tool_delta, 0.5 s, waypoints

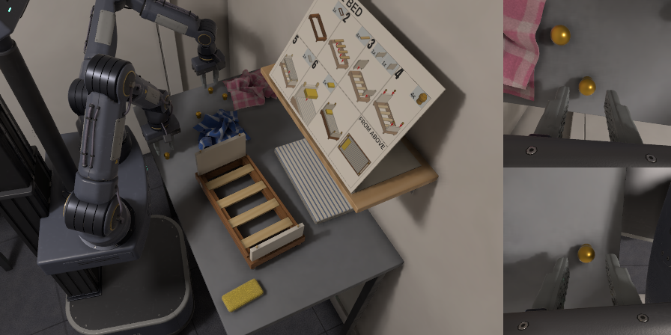R -273 1208 963, 0 100 0, -87 -1 -49, 36. L -142 1209 1274, 0 100 -1, -87 -1 -49, 35. Base. Camera 2019, 1 81 59, 100 -1 0

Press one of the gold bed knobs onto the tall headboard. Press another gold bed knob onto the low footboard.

R500499534500500500499 L500501533500500500500 B500500500
